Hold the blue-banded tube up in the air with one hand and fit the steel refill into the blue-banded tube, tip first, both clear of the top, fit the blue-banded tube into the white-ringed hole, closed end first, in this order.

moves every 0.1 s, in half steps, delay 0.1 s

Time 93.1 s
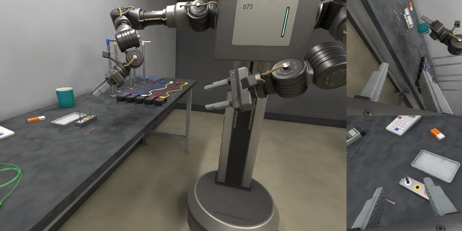C520 R421548435427561468460500592060e439473507 L527537387419536546499420561050e645517363

done
